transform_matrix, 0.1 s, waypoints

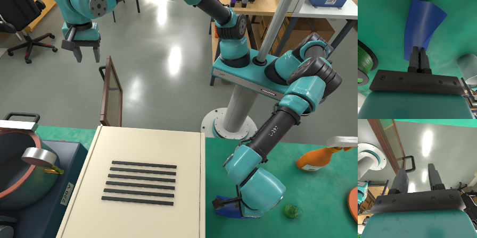R 741 -481 1179, 15 -5 -99, 64 -76 13, 47. L 836 173 908, 1 0 -100, -87 -49 0, 3. Camera 1048 53 1587, -49 -28 -83, -51 86 0
right matrix: 0.755 0.639 0.148 0.741 0.651 -0.758 -0.047 -0.481 0.082 0.131 -0.988 1.179; gripper: 0.047
left matrix: 0.492 -0.871 0.007 0.836 -0.871 -0.492 -0.004 0.173 0.007 -0.004 -1.000 0.908; gripper: 0.003

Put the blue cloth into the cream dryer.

right matrix: 0.755 0.640 0.145 0.741 0.651 -0.758 -0.044 -0.480 0.081 0.127 -0.988 1.179
left matrix: 0.490 -0.872 0.004 0.830 -0.872 -0.490 0.001 0.171 0.001 -0.003 -1.000 0.927; gripper: 0.005
